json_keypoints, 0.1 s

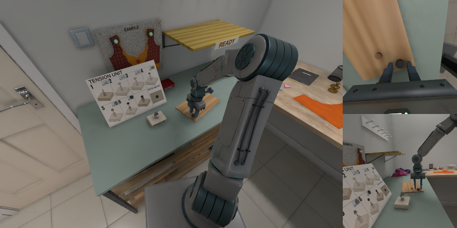R 513 -99 34, 0 0 -100, -94 -34 0, 35. Base. Camera 1 135 641, 65 -12 -75, -19 -98 0
{"arm": {"points": [513.1, -99.6, 153.8, 538.5, -90.1, 33.8, 487.2, -108.6, 33.9]}, "base": [0.0, 0.0, 0.000]}

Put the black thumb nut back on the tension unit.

{"arm": {"points": [513.1, -99.6, 145.8, 538.5, -90.1, 25.7, 487.2, -108.6, 25.8]}, "base": [-0.1, 0.0, 0.000]}
